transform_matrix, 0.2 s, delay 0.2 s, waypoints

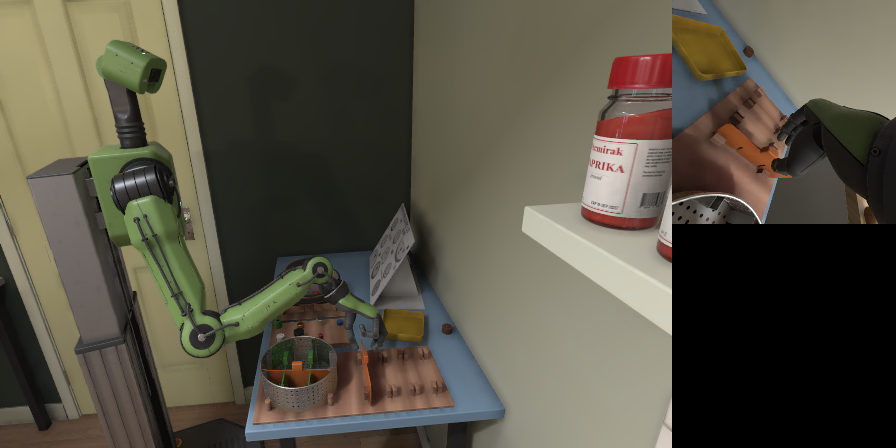R 504 -372 111, -9 -30 -95, 96 -28 0, 29, tips 15 25 125, 23 69 126, 6 69 125, -10 40 66. Base. Camera 202 -1084 720, 30 89 -35, 94 -34 -5
matrix: 0.268 0.959 -0.091 0.504 0.913 -0.283 -0.295 -0.372 -0.309 -0.004 -0.951 0.111; gripper: 0.029; thumb: 0.015 0.025 0.125; index: 0.023 0.069 0.126; middle: 0.006 0.069 0.125; ring: -0.010 0.040 0.066
base: 0.000 0.000 0.000

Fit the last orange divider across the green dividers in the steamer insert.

matrix: 0.268 0.959 -0.087 0.504 0.912 -0.282 -0.297 -0.372 -0.310 0.000 -0.951 0.089; thumb: 0.016 0.025 0.125
